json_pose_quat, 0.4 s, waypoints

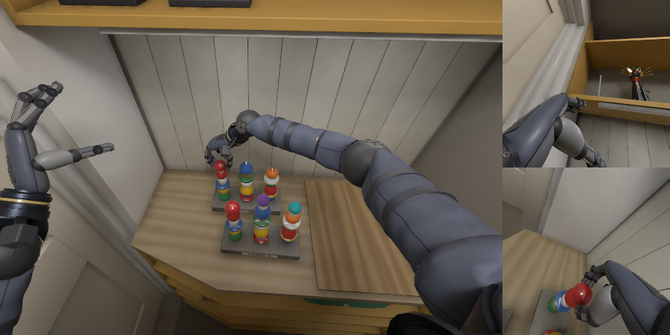R 676 -52 219, 0 -1 -100, 64 77 -1, 40, tips 15 20 124, 24 75 125, 6 74 125, -9 40 60, -21 40 54. L 517 183 554, 72 -69 -3, -41 -39 -82, 96, tips 15 12 123, 21 -106 124, 4 -106 125, -13 -107 122, -28 -104 102. Camera 127 -20 787, 66 -17 -73, -25 -97 0
{"right": {"position": [0.676, -0.052, 0.219], "rotation": [0.001, 0.343, 0.939, -0.004], "gripper": 0.040, "thumb": [0.015, 0.020, 0.124], "index": [0.024, 0.075, 0.125], "middle": [0.006, 0.074, 0.125], "ring": [-0.009, 0.040, 0.060], "little": [-0.021, 0.040, 0.054]}, "left": {"position": [0.517, 0.183, 0.554], "rotation": [0.072, -0.465, 0.548, -0.692], "gripper": 0.096, "thumb": [0.015, 0.012, 0.123], "index": [0.021, -0.106, 0.124], "middle": [0.004, -0.106, 0.125], "ring": [-0.013, -0.107, 0.122], "little": [-0.028, -0.104, 0.102]}}

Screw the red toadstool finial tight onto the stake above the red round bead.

{"right": {"position": [0.676, -0.052, 0.218], "rotation": [0.001, 0.596, 0.803, -0.001], "gripper": 0.025, "thumb": [0.016, 0.029, 0.122], "index": [0.023, 0.069, 0.124], "middle": [0.006, 0.070, 0.124], "ring": [-0.009, 0.041, 0.057], "little": [-0.021, 0.040, 0.052]}}
